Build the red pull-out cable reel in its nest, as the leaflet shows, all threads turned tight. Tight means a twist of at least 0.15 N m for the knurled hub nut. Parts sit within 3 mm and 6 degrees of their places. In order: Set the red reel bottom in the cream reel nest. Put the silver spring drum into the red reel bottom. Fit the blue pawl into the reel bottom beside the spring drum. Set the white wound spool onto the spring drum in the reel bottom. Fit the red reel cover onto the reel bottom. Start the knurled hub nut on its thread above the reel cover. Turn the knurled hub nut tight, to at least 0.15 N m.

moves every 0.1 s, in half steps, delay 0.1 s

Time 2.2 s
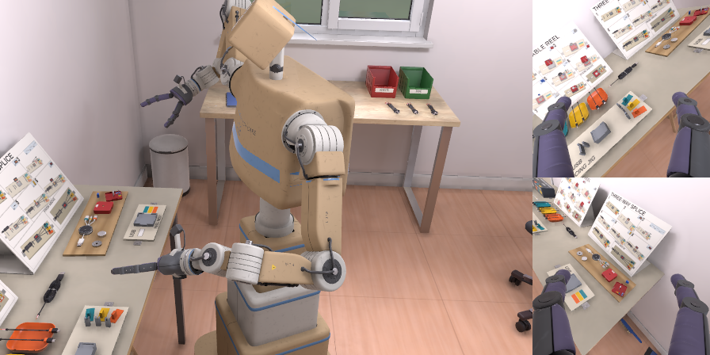C530 R404672664428541443433480571126t500426646i500574647e472592713 L427699490416540537552538576126t500575646i500426647e533689478

R503498499 L502498501
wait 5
R502496501
hold
hold
Lt500499500i500501500
Lt500488500i500512500
Li500512500
Lt500489500i500511500
Lt500493500i500511500
Lt500494500i500511500
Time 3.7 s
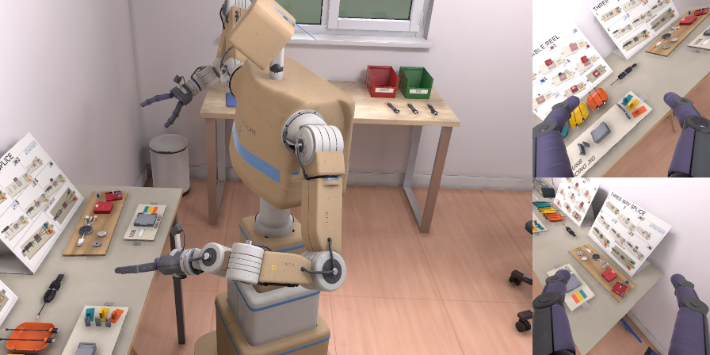C530 R404672664428541443433479571126t500426646i500574647e472592713 L427699490416540537552538576108t500563646i500438647e533689478

Lt500495500i500511500
Lt500494500i500511500
Lt500493500i500511496
L504496500t500492500i500511492
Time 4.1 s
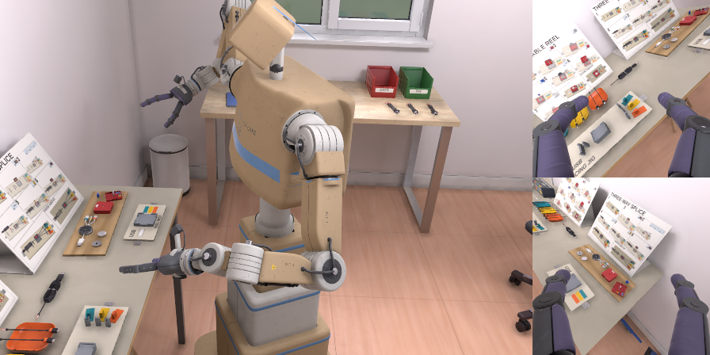C530 R404672664428541443433479571126t500426646i500574647e472592713 L427699490416540537552538576088t500555646i500451647e533689478

L504494500t500492500i500513485
Lt500492497i500511487
Lt500492494i500511492
L503498499t500492491i500510497
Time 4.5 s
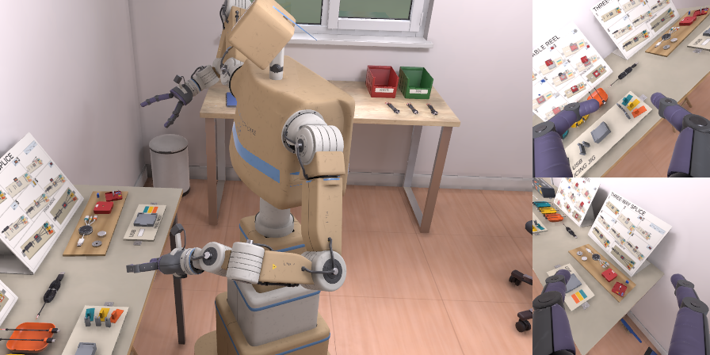C530 R404672664428541443433479571126t500426646i500574647e472592713 L427698490416540537552538576061t500545646i500467634e534689478

Lt500490488i500511499
Lt500489489i500511499
Lt500491493i500506500
Lt500494497i500505500
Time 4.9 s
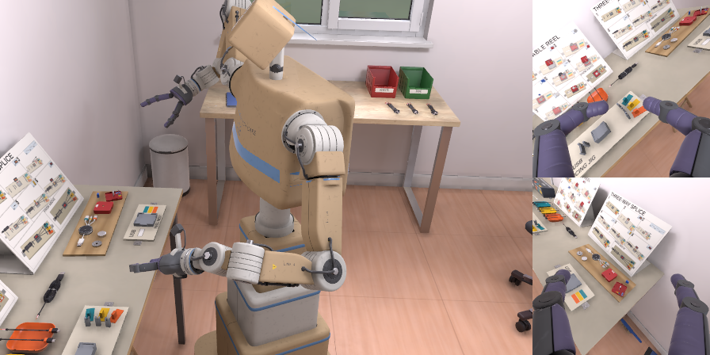C530 R404672664428541443433480571126t500426646i500574647e472592713 L427698490416540537552538576037t500532633i500479631e534689478

Lt500495499
R504494500 L502494501t500495500
R504484500e507488503 L502482501t500493500e504482495
R502470501e509476506 L503468499e507464492
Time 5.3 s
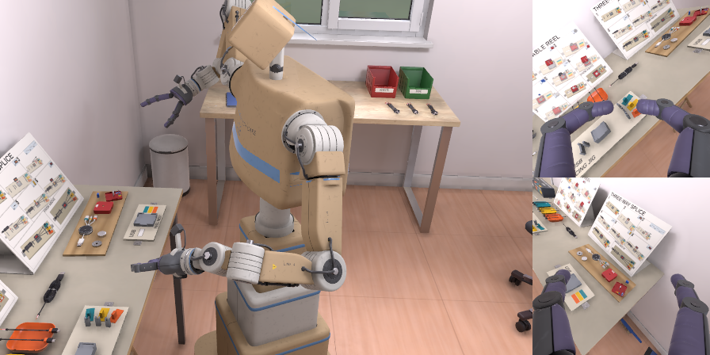C530 R404672664428540443433479571126t500426646i500574647e472592713 L427698490416540537552538576024t500525630i500484631e534689478

R502456501e507462503 L503456499t500495500e507450492
R503448499e507452498 L503450499t500496500e504448491
R503444499e508448497 L503446499t500500499i500503499e503450493
R503446499e505452498 L502448501t500498498i500507497e502450494
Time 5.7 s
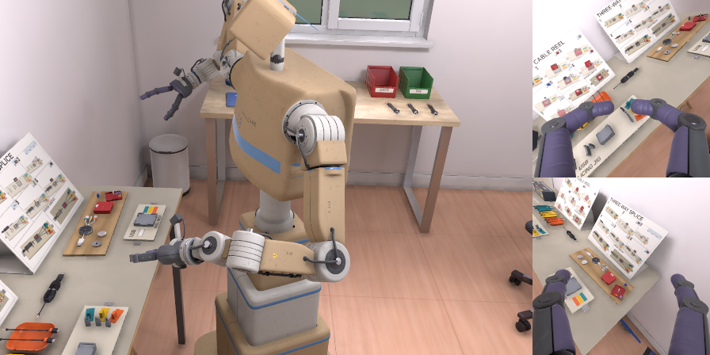C530 R404664664428541444433480571126t500426646i500574647e474585713 L427690490416540537552538576018t500518630i500484631e535679476

R503452499e502456501 L502452501t500500499i500501500e504452495
R502454501e502458501 L502454501t500498501i500498501e503454497
R502454501e502458501 L503454499e503454497
R502454501e502458501 L504454500e503454497
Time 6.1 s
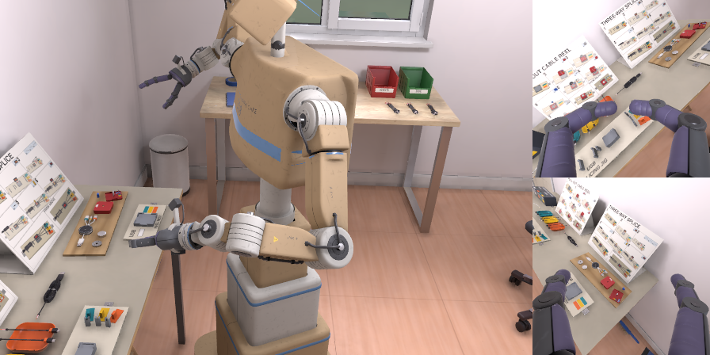C530 R404654664428541444433479571126t500426646i500574647e475575713 L427680490416540537552538576014t500517629i500487630e535669475

R503456499e499460502 L504456501e503456499
R504454500e502458501 L502454501i500499500e501454498
R504454501e502458501 L502456501e501454496
R502456501e501460503 L503456499e503454497
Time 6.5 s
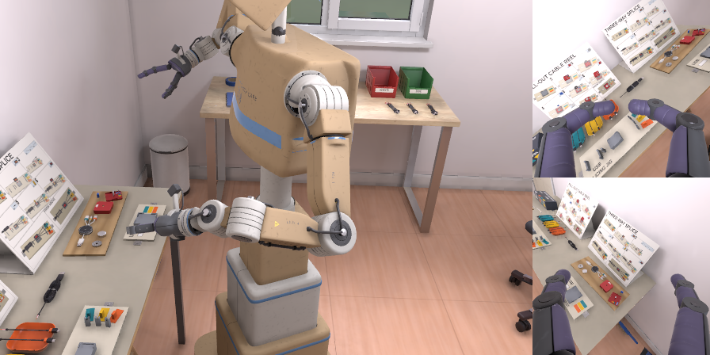C530 R404645664428541444433479571126t500426646i500574647e476566713 L427671490416540537552538576015t500516630i500485631e536659474

R502456501e499460502 L503456499e503454497
R503458499e499462504 L503458499e503454497
R503464499e497468507 L502464501e504456501
R503478499e497482507 L504478501e504470501
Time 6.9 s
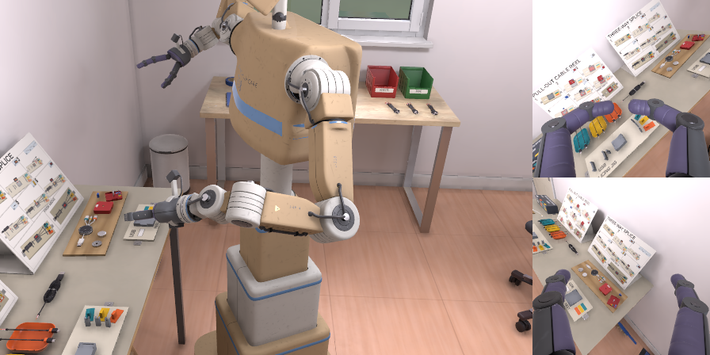C530 R404636664428541444433479571126t500426646i500574647e476557713 L427662490416540537552538576016t500516630i500484631e536650473

Le503486499
hold
hold
hold
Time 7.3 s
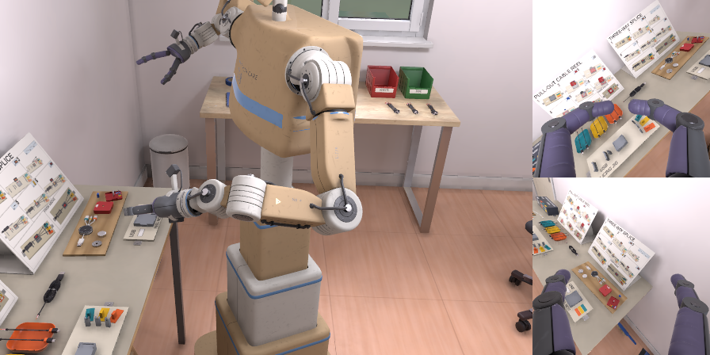C530 R404634664428540443433480571126t500426646i500574647e475555715 L427660490416540537552538576016t500516630i500484631e537646474

hold
R504496501 B500500498
B500500493
B501501486
B502502479
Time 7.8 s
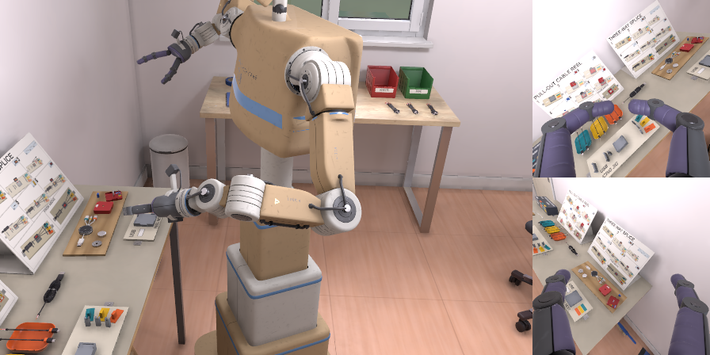C530 R404634665428541444433480572126t500426646i500574647e477555715 L426659491416540538553538576016t500516630i500484631e536646473

B502502473
B502502467
B502502461
B503502455
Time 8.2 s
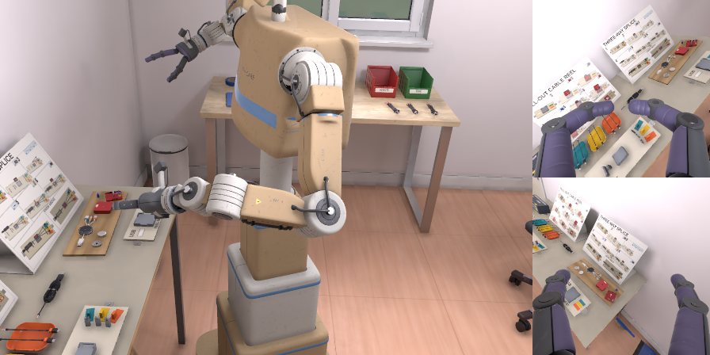C530 R410634671424541450439479576126t500426646i500574647e486555716 L419659496420540544558538572016t500516630i500484631e527646471

B504503450
B504503444
L501498498 B504504439
B504504434
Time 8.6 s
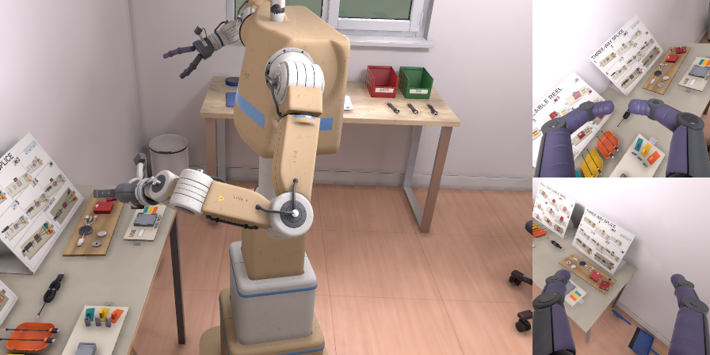C530 R422634683417540461450480584126t500426646i500574647e503555716 L406659508427540555568538563016t500516630i500484631e509646468

B505504431
B505504426
B505504424
B506504418
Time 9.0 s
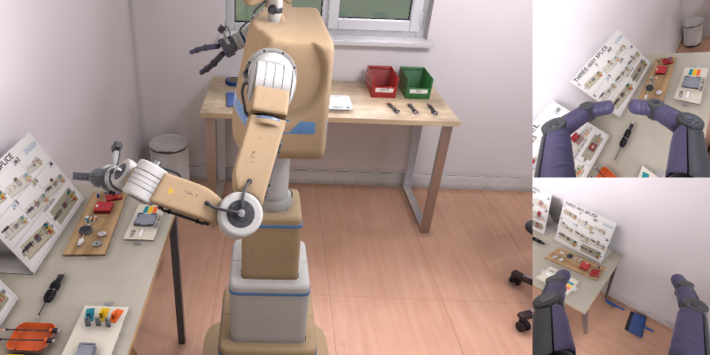C530 R441634696411540478468479592126t500426646i500574647e527555713 L391659528439540569579538548016t500516630i500484631e484646468

B506505416
B506505416
B506505415
B506505411
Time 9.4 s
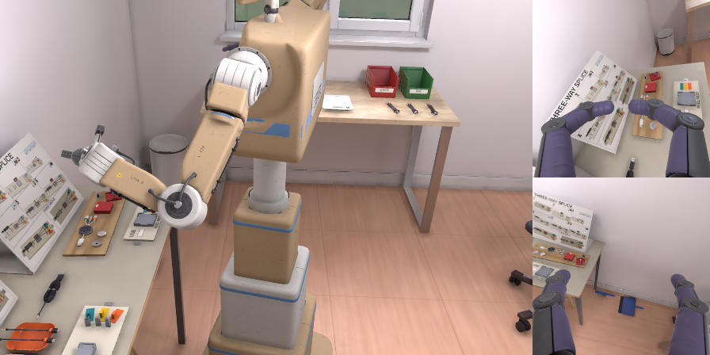C530 R467634707409541500491480597126t500426646i500574647e555555702 L378659556457540581588538528016t500516630i500484631e454646475

B506505412
B506505411
B506505412
B506505412
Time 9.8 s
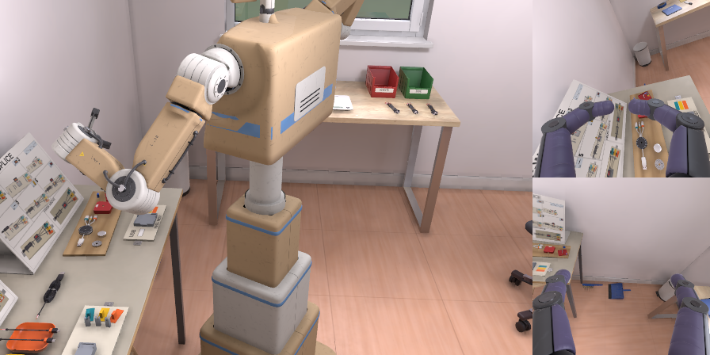C530 R497634711412540523516479597126t500426646i500574647e581555684 L372659588479540589592538504016t500516630i500484631e425646490

B506505411
B506505413
B506504417
B506504419
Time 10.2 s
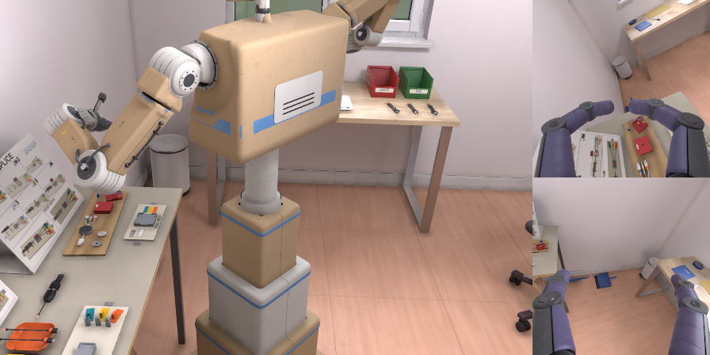C530 R526634707420540545540479589126t500426646i500574647e601555660 L374659619503540592590538481016t500516630i500484631e401646512

B506504421
B505505426
B505504429
B504504433
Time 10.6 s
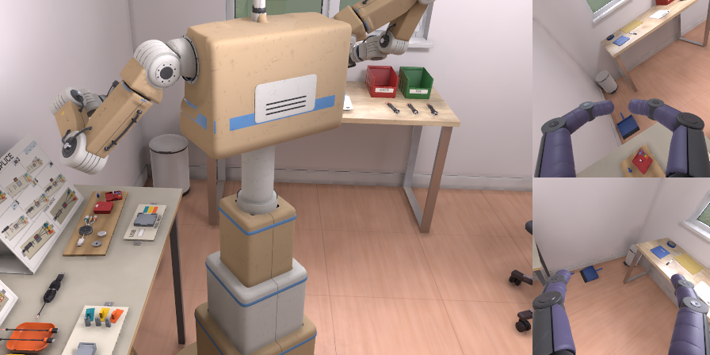C530 R551634698432541562559480578126t500426646i500574647e613555636 L383659647523540589584538461016t500516630i500484631e385646536

B504503437
B504503444
B504503449
B503503453
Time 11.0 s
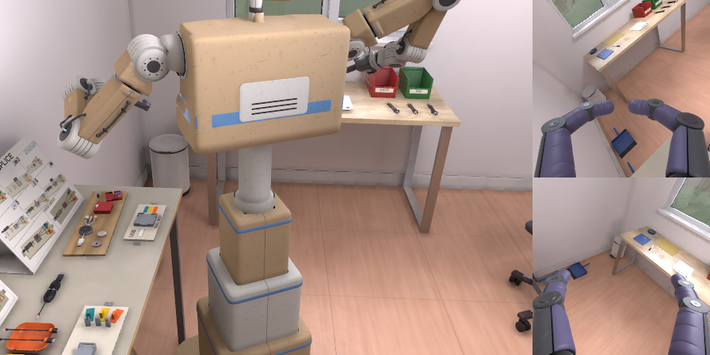C530 R569634687445540573572479566126t500426646i500574647e619555614 L395659667539540583575538447016t500516630i500484631e376646557

B502503460
B502502466
B502502471
B502501478
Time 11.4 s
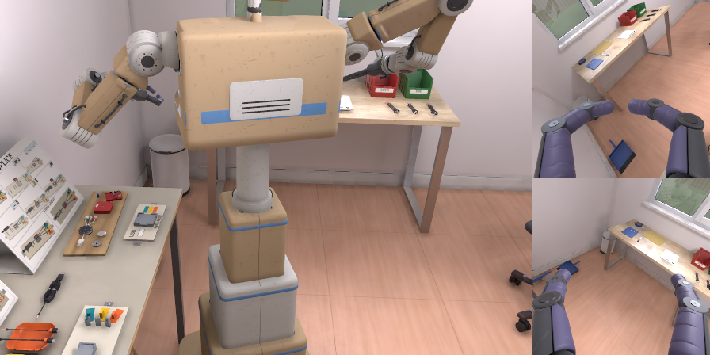C530 R580634677454541579580479557126t500426646i500574647e620555599 L405659679549540578568538438016t500516630i500484631e373646572

B501501485
B501500492
hold
hold
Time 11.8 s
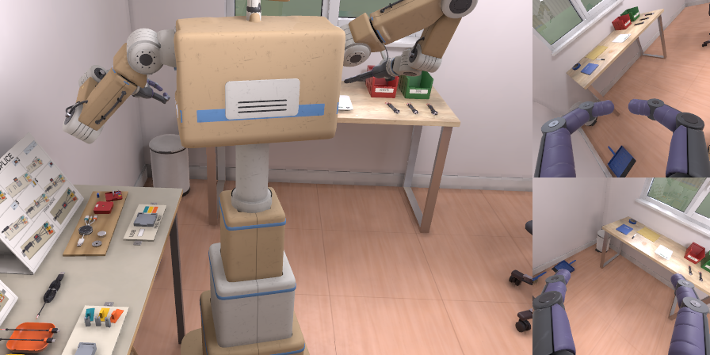C530 R584634673458541581582480553126t500426646i500574647e620555593 L409659683553540575565538434016t500516630i500484631e372646579

hold
L499500497
L492520499494494493500e498498495
L475564497481484482500e495496485
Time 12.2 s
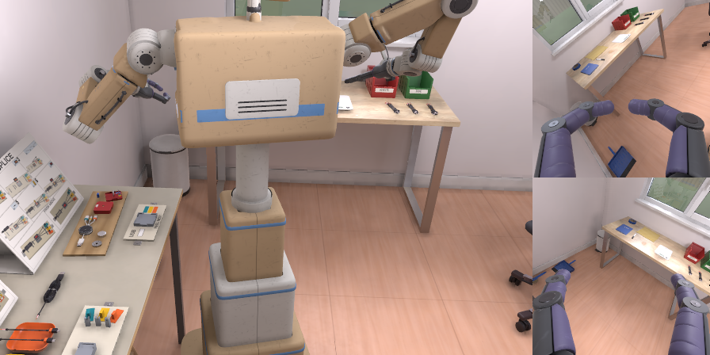C530 R584634673458540581582479553126t500426646i500574647e620555593 L409660683553540575565538435016t500516630i500484631e372646579

L451618489467470474500e492494471
L420674469458456471500e489492461
L391708434453446477500e488488454
L362726392451440487500e487484450
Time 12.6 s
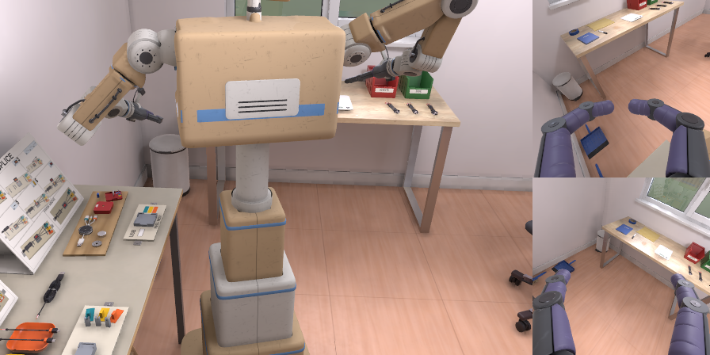C530 R584634673458541581582480553126t500426646i500574647e620555593 L397688680543549576584509447016t500516630i500484631e370645574

L351708360455444500500e486482454
L364662354464454510500e489484461
L390610375473466513500e493486469
L436554423486482509500e496490483
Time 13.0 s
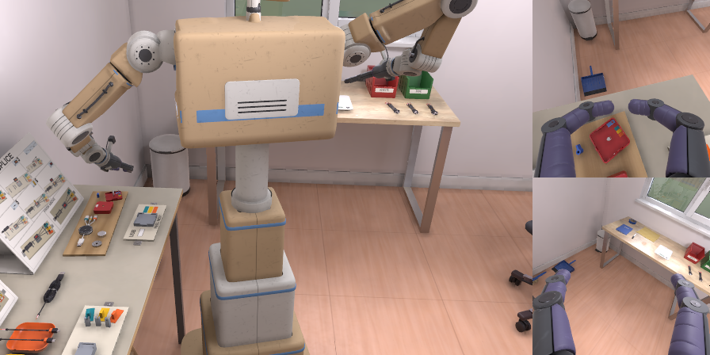C530 R584633673458540581582479553126t500426646i500574647e620555593 L368728653517570569598498478016t500516630i500484631e368641564

L473522466493492506500e498496493
L496502494
hold
hold
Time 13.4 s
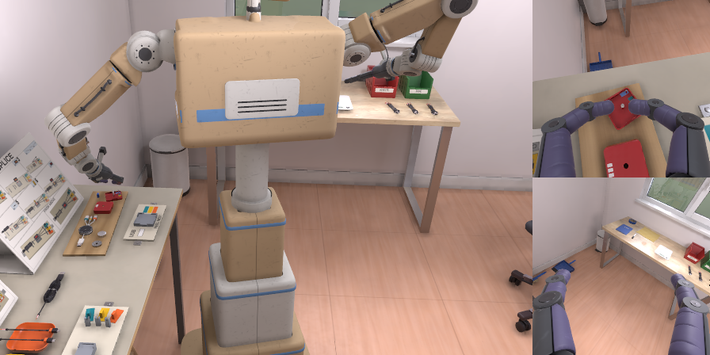C530 R584634673458541581582479553126t500426646i500574647e620555593 L362733646511574567599500484016t500516630i500484631e367640562

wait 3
L502498501
hold
hold
L500508500
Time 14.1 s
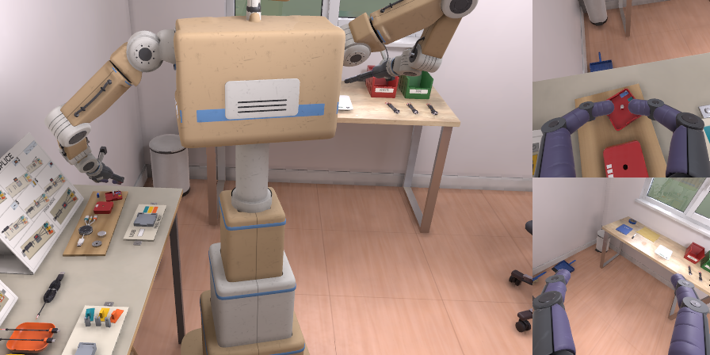C530 R584634673458541581582479553126t500426646i500574647e620555593 L362733646511574567599500484016t500516630i500484631e367640562

L501520503
L502534507
L503542510501500498500
L503540508
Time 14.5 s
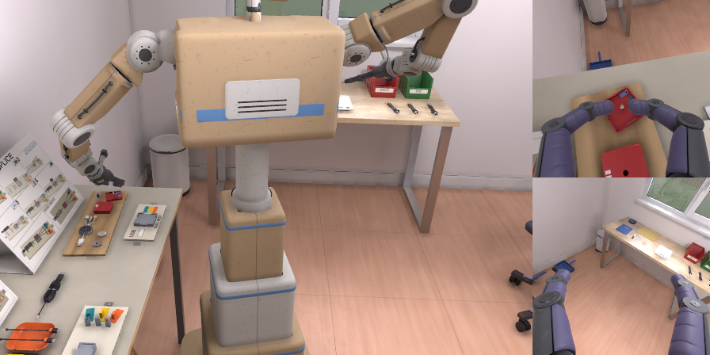C530 R584634673458541581582479553126t500426646i500574647e620555593 L362737647511574567599500484016t500516630i500484631e370643566

L503534503
L502524501
L500514500
hold
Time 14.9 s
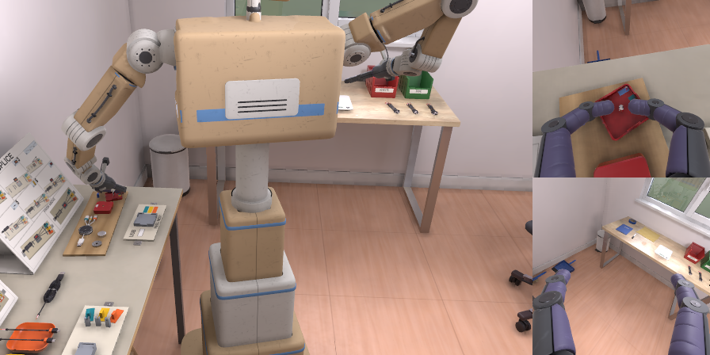C530 R584634673458541581582479553126t500426646i500574647e620555593 L363744649512573567599499484016t500516630i500484631e374648573

L501500498
hold
hold
Lt500495500i500505500
hold
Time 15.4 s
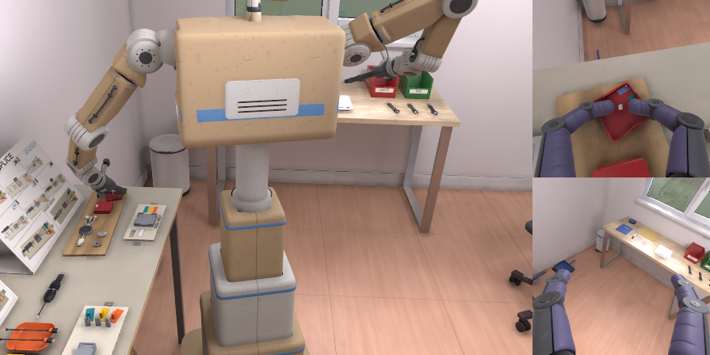C530 R584634673458541581582479553126t500426646i500574647e620555593 L363745649511573567599499484016t500516630i500484631e375648573

Lt500495500i500505500
Lt500496500i500505500
Lt500497500i500505500
Lt500497500i500502500
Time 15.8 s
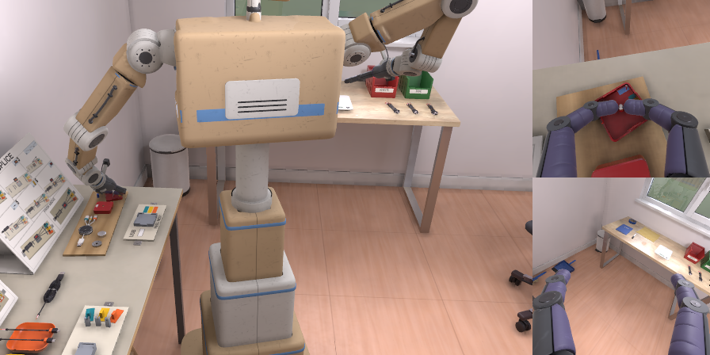C530 R584634673458541581582479553126t500426646i500574647e620555593 L363745649511573567599499484005t500511630i500489631e375648573

Lt500499498i500505497
Lt500495495i500510493
L499496497t500493494i500514491
L501482496500498500500i500512492
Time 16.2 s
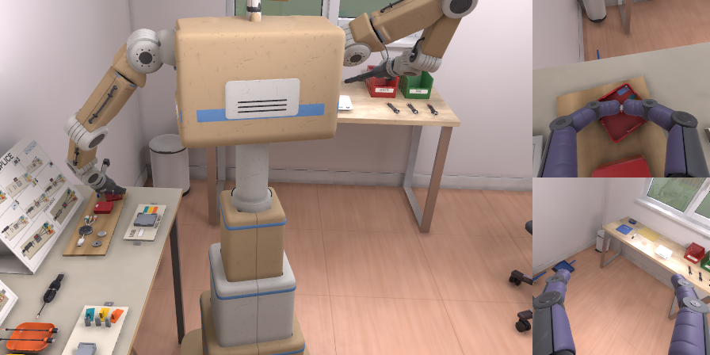C530 R584634673458541581582479553126t500426646i500574647e620555593 L363745649511573567599499484001t500509629i500492630e375648573

L506468491500494500500t500492496i500512493
L519464479502482501500t500495498i500508496
L536468463502466501500t500497499i500504498
L556480445502450501500i500505498e539508401
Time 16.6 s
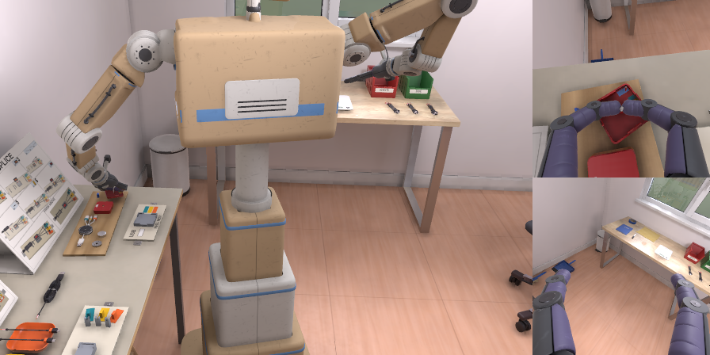C530 R584634673458541581582479553126t500426646i500574647e620555593 L365740646505573568600500493000t500509629i500492630e373646565

L570490431502438501500t500496497i500507496
L577496423502432501500t500495497i500509495
L581498418500428500500t500494496i500510494
L581502418500428500500t500493496i500511493
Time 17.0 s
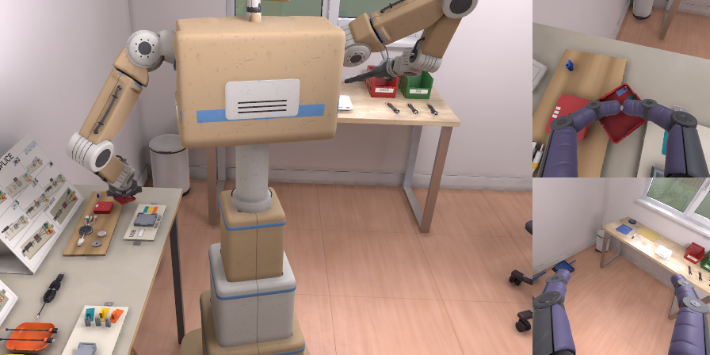C530 R584633673458540581582479553126t500426646i500574647e620555593 L378738632476573564594500535000t500509629i500492630e386650546

L581506418500428500500i500512493
L571512427499434502500e645526503
L563514439499442502500t500492495i500512493
L546512458499456502500
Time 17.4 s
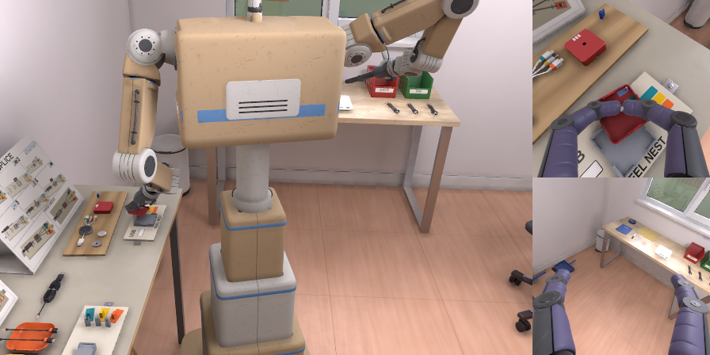C530 R584634673458540581583480553126t500426646i500574647e620555593 L393739615450574545566499575000t500509629i500493629e416656539

L529508475499472502500
L514504491499486502500t500494497i500510495
L505502498t500496498i500506497
Lt500497499i500505498
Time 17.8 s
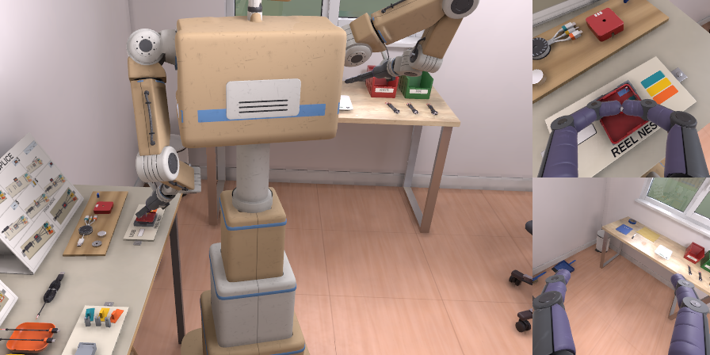C530 R584634673458540581582479553126t500426646i500574647e620555593 L399741610442573535552500586000t500509629i500493630e429657543

hold
hold
hold
L497500501
hold
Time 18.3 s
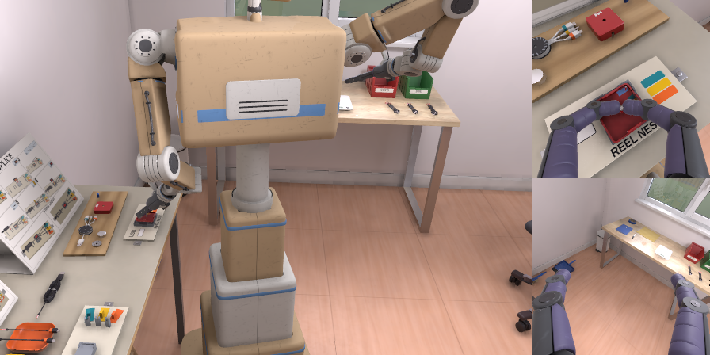C530 R584634673458540581582480553126t500426646i500574647e620555593 L399741610442573535552500586001t500509630i500492630e430658543

L496500500
hold
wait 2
L498500499503502497500
L496502499512506492500
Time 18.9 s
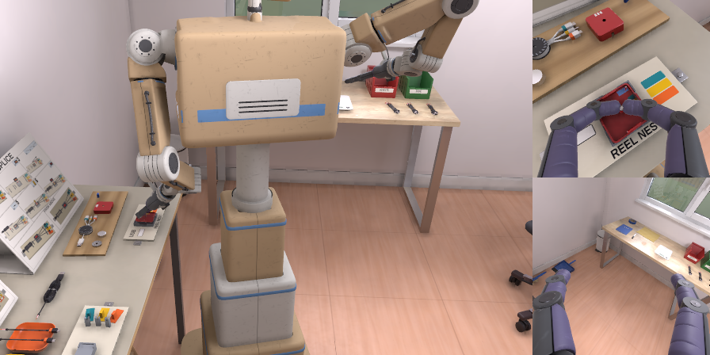C530 R584634673458540581582480553126t500426646i500574647e620555593 L398741610442573535552500586001t500509630i500492630e430658543

L494502498513506490500
L496504499508504495500t500496497i500507496
L498504499t500496498i500506497
L500504500
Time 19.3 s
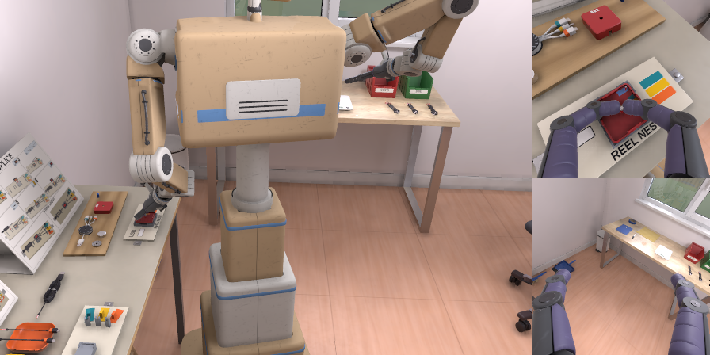C530 R584633673458540581582479553126t500426646i500574647e620555593 L398742610447573542554492584001t500509630i500492630e426656540

L500504500
L498506499
hold
Lt500495497i500507496
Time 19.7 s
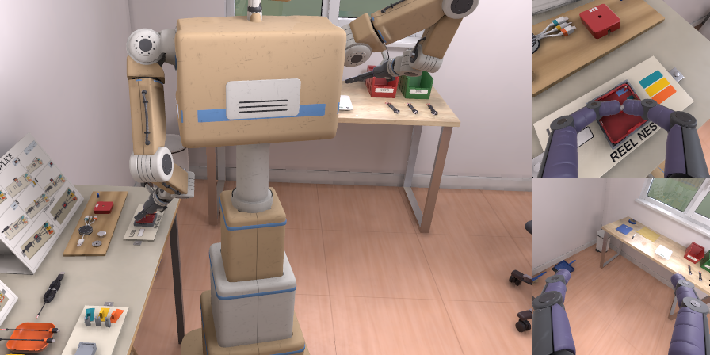C530 R584634673458540581582480553126t500426646i500574647e620555593 L398743611446573542554491583001t500509630i500492630e426657540

Lt500494496i500509495
Li500510495
Lt500493496i500511494
L498498499t500492495
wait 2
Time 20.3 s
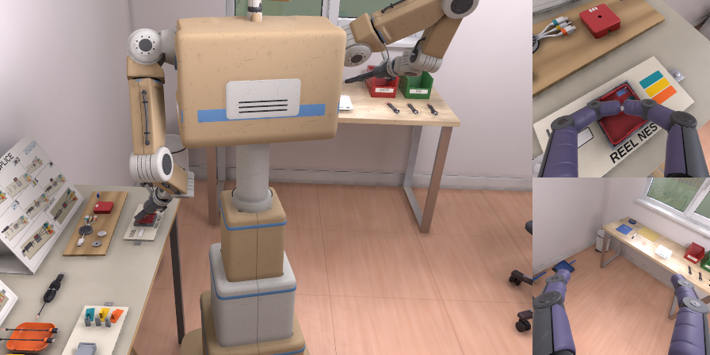C530 R584634673458540581582480553126t500426646i500574647e620555593 L398743611447573542554491583000t500509629i500493630e426657540

hold
L501502498t500496497i500507496
Lt500499500i500501500
L499502497501500498500t500502500i500499500
L498498499t500504500i500496500
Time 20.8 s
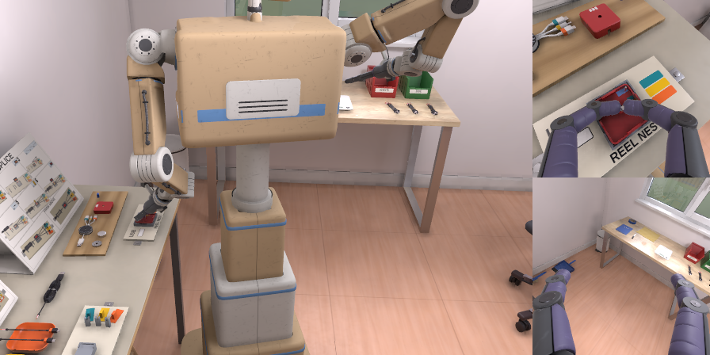C530 R584634673458540581582479553126t500426646i500574647e620555593 L398743611446573542554491583001t500510630i500492630e426657540

L498484499t500508501i500492500
L496468499498504499500t500520501i500478500
L492460493496516499500t500516501i500482500
L485462488495534496500t500510500i500488500
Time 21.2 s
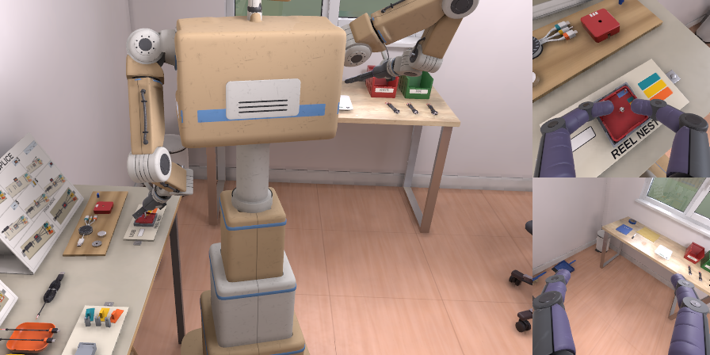C530 R584634673458540581582480553126t500426646i500574647e620555593 L398739610448574543556492582028t500524631i500479631e425656538

L476474480492558493500t500502500
L469488471487578490500e326426456
L464498465480590490500t500499499
L463500462478598491500
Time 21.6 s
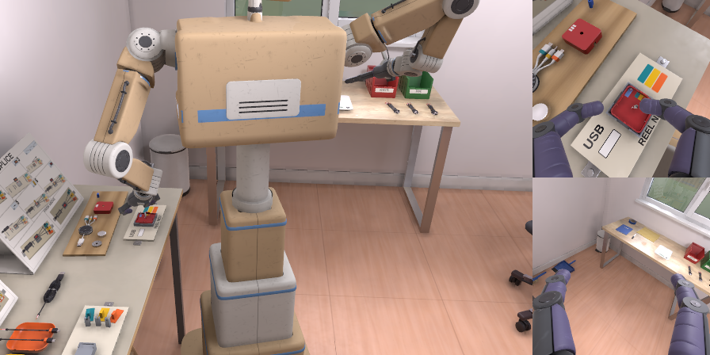C530 R584633673458540581582479553126t500426646i500574647e620555593 L394735606473580554586494551041t500529631i500472630e403646528

L463498464477598493500
L463498464477598498500
L462496466477598504500
L462496466477598508500
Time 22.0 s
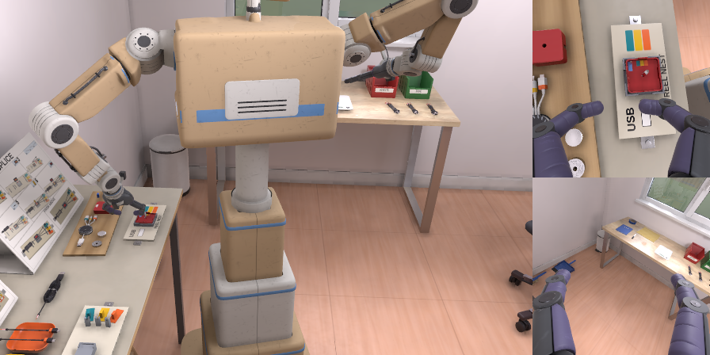C530 R584633673458540581582479553126t500426646i500574647e620555593 L388735598511588546599495485040t500528630i500472630e370628535

L462498466479600511500
L462498466482600512500
L464496465485600516500
L466496465488598519500
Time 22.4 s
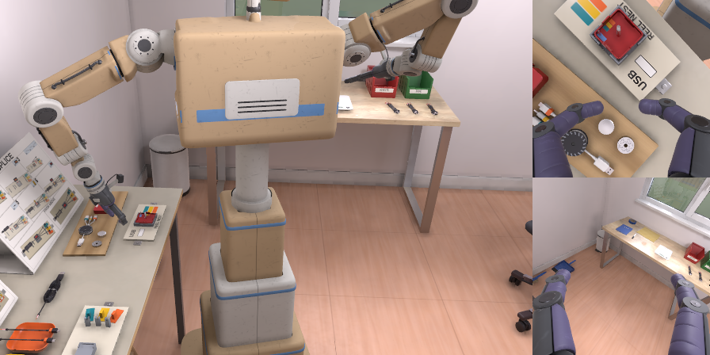C530 R584633673458540581582479553126t500426646i500574647e620555593 L381735590526595519566497425040t500528630i500472630e358620549

L468498466492598520500
L468498466496600522500
L471504465500598522500
L473512464505596521500
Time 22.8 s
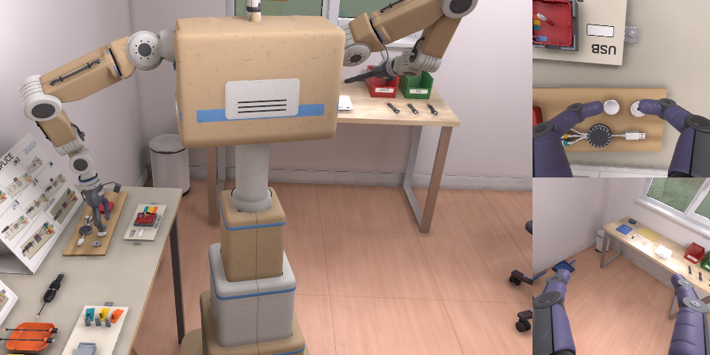C530 R584633673458541581582479553126t500426646i500574647e620555593 L374735582517599499501498400040t500528630i500472630e356619555

L476524467508590518500
L477530470509584516500
L485526479508560512500
L491518486505540508500
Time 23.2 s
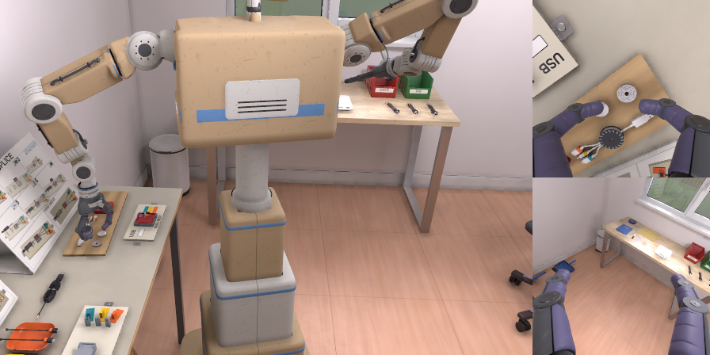C530 R584633673458540581582479553126t500426646i500574647e620555593 L369741576503600497443500418040t500528630i500472630e356620555

L497508492503520503500
L499502497
hold
hold
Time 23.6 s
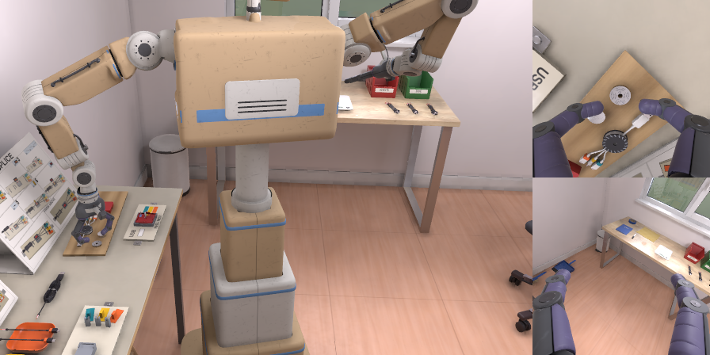C530 R584633673458540581582479553126t500426646i500574647e620555593 L368743575501600499433500426040t500528630i500472630e357621554

hold
hold
L501498498
L503498499
hold
L501498498
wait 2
L500502500
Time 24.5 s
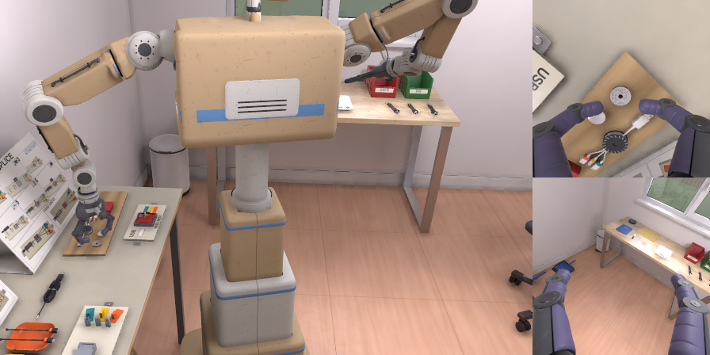C530 R584633673458540581582479553126t500426646i500574647e620555593 L368743574501600499433500426040t500528630i500472630e357621554

L500508500
L500516500502498501500
L500520500
L500518500
